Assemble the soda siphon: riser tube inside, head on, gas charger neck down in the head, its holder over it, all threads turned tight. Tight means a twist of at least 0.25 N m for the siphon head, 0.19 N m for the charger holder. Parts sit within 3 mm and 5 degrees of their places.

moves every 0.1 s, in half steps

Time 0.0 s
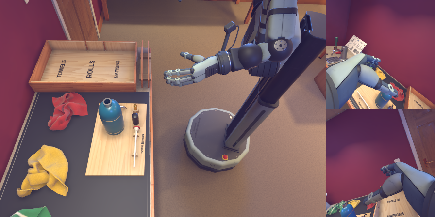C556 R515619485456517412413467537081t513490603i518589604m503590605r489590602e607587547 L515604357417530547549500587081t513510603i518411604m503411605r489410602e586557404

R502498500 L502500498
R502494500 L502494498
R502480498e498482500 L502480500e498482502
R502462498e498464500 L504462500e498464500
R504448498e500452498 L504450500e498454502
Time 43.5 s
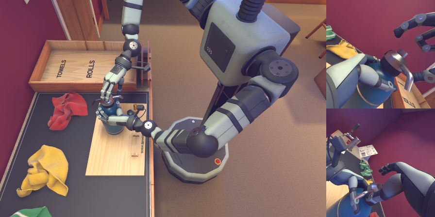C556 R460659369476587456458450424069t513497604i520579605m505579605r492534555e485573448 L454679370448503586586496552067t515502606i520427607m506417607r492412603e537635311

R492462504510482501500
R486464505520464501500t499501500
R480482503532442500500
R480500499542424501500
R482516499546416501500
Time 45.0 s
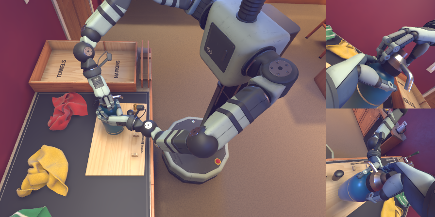C556 R453669370500600500550500413068t513499604i520579605m505579605r492534555e482585430 L454679370448503586586496552067t516502606i520427607m506417607r492412603e537635311

R502500502
Rt500504500i500497500m500498500
R502500502500502500500t500507500i500494500m500495500
R504500500t500507500i500494500
Rt500507500i500494500m500495500
Rt500506500i500494500m500495500
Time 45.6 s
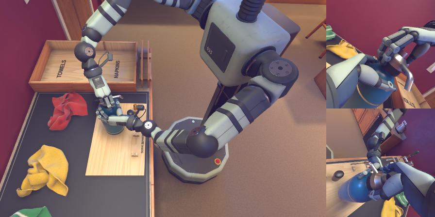C556 R453669370500600500549500413053t513507604i520572605m505573605r492534555e482585430 L454679370448503586586496552067t516502606i520427607m506417607r492412603e537635311

R500500502t500506500i500494500m500495500
Rt500501500i500498500m500495500
R500502502t500507500i500497500m500497499
R500504502t501522497i499489499m500490498r500500498
R500506502t503536491i499482498m500484496
R502506502500506500500t504540487i498479496m500481495r500500497
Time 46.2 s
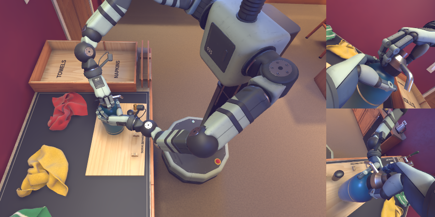C556 R453669370500600500549500413046t513511604i520569605m505570605r492534553e482585430 L454679370448503586586496552067t515502606i520427607m506417607r492412603e537635311

R502506500500536500500i498478496m500480495
R504506498500564498500t504539487r500500498
R504506500500564500500r500500498
R502506500500550500500r500500498
R502504498500542500500
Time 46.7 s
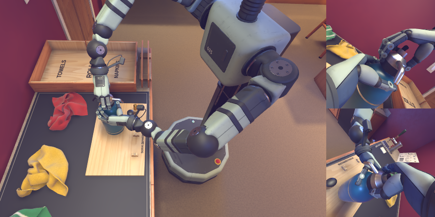C556 R453669370500600500506500400046t511511604i520569605m505570605r492534550e486576431 L454679370448503586586496552067t516501606i520427607m506416607r492412603e537635311

R502506498500540498500t506540486r500500498
R502506498500540498500
R500506498500540500500
R500506498500540500500t508540486r500501499
R500504498500540500500
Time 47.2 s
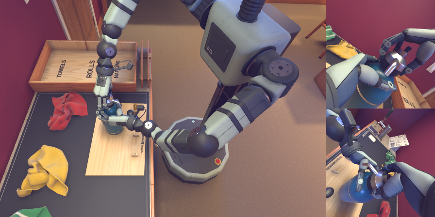C556 R453669370500600500471500404045t508511604i521568605m506570605r492534548e490571431 L454679370449503586586496552067t516501606i520427607m506416607r492412603e537635311

R500504498500540500500
R498506498500538500500t512540486r500501499
R498504500500530500500
R498504500500522500500t516541486
R498506500500518500500
